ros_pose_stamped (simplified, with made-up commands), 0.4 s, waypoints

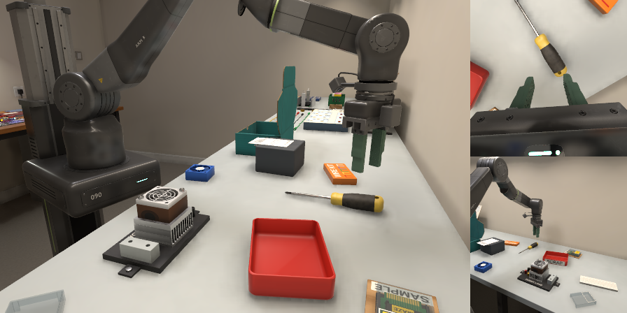R 700 210 905, 1 0 -100, 28 96 0, 47. Camera 853 -383 1089, -60 75 -29, 78 63 -1
pose: {position: {x: 0.7002, y: 0.2100, z: 0.9052}, orientation: {x: 0.141, y: 0.990, z: 0.002, w: 0.004}}
gripper: {position: 0.0467}

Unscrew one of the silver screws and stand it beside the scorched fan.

pose: {position: {x: 0.6368, y: 0.1299, z: 0.9226}, orientation: {x: 0.527, y: 0.850, z: 0.001, w: 0.002}}
